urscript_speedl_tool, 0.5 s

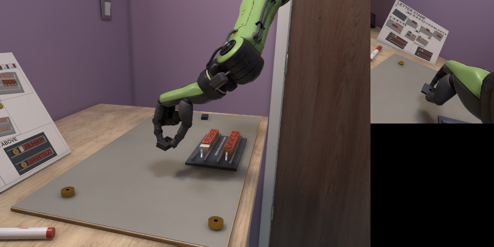R -38 222 621, -24 97 -2, -86 -20 47, 9, tips 16 29 124, 16 63 125, 6 45 63, -10 43 56. Base. Camera 320, 0 29 96, 100 0 0

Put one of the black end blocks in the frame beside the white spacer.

speedl(in_tool([-0.187, -0.055, 0.000, 0.35, -0.06, -0.28]), a=5)
rq_move(255)
set_thumb([0.000, 0.000, 0.000])
set_index([0.000, 0.000, 0.000])
set_middle([0.000, 0.000, 0.000])
set_ring([0.000, 0.000, 0.000])
set_base([0.000, 0.000, 0.000])
